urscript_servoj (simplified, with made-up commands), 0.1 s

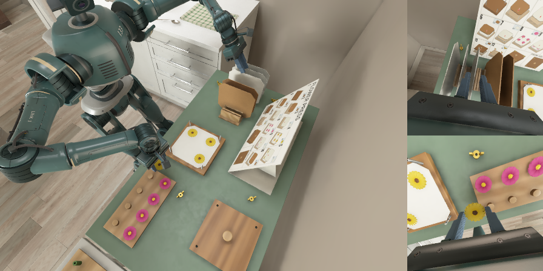R joints 104 53 -115 111 -86 75 -117, 426 -240 936, -1 0 -100, -14 -99 0, 45. L joints 106 61 -102 107 72 -64 48, 556 284 1050, 57 -3 -82, -6 -100 0, 22. Torso joints 405. Base. Camera 739 -449 1680, -25 46 -85, 89 46 -1
right: servoj([1.8229, 0.9296, -2.0024, 1.9354, -1.5043, 1.3131, -2.0335])
right: rq_move(151)
left: servoj([1.8448, 1.0660, -1.7816, 1.8731, 1.2652, -1.1234, 0.8379])
left: rq_move(205)
set_torso([0.405])
set_base([0.000, 0.000, 0.0000])

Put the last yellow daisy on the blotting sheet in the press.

right: servoj([1.7897, 0.7827, -1.9617, 1.9020, -1.4991, 1.3005, -1.9586])
right: rq_move(158)
left: servoj([1.8446, 1.0667, -1.7814, 1.8726, 1.2660, -1.1222, 0.8366])
left: rq_move(204)
set_base([0.000, 0.000, -0.0001])
